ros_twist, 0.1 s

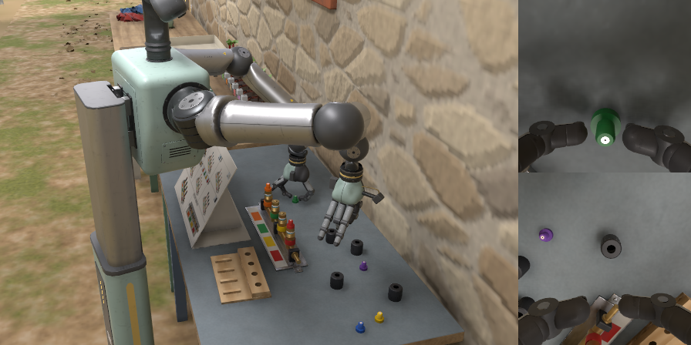R 435 -340 198, -1 0 -100, -88 -47 1, 20, tips 0 -20 129, 23 100 131, 0 18 130, -23 101 131. L 554 135 11, -1 3 -100, 63 -77 -3, 24, tips 0 22 129, 23 -102 129, 0 -20 130, -23 -102 129. Base. Camera -346 -1374 1006, 40 80 -45, 89 -45 0

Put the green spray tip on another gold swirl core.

right_twist: {linear: {x: 0.000, y: 0.000, z: 0.000}, angular: {x: 0.00, y: 0.00, z: 0.00}}
right_gripper: {position: 0.020}
right_thumb: {thumb_x: 0.000, thumb_y: 0.000, thumb_z: 0.000}
right_index: {index_x: 0.000, index_y: 0.000, index_z: 0.000}
right_middle: {middle_x: 0.000, middle_y: 0.000, middle_z: 0.000}
right_ring: {ring_x: 0.000, ring_y: 0.000, ring_z: 0.000}
left_twist: {linear: {x: 0.000, y: 0.000, z: 0.000}, angular: {x: 0.00, y: 0.00, z: 0.00}}
left_gripper: {position: 0.023}
left_thumb: {thumb_x: 0.000, thumb_y: -0.019, thumb_z: 0.008}
left_index: {index_x: 0.000, index_y: 0.000, index_z: 0.000}
left_middle: {middle_x: 0.000, middle_y: 0.008, middle_z: 0.011}
left_ring: {ring_x: 0.000, ring_y: 0.000, ring_z: 0.000}
cmd_vel: {linear: {x: 0.000, y: 0.000}, angular: {z: 0.00}}
